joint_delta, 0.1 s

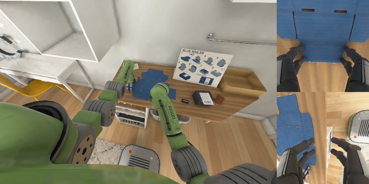R joints -29 -35 95 48 30 -116 -114, 469 -57 106, 27 0 -96, -96 0 -27, 44, tips 18 -30 146, 18 30 147, -18 30 147, -18 -30 147. L joints 4 52 6 26 33 -102 27, 676 211 15, 1 1 -100, -100 -1 -1, 108, tips 18 64 147, 18 -60 147, -18 -59 147, -18 59 147. Torso joints 713. Base. Camera 102 -32 735, 57 17 -80, 24 -97 -3

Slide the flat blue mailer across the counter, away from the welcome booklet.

R499500502500500498502501i500500500m500500500r500500500 L500333625601543413543486t500494501i500509501m500508501r500492501 B500500500
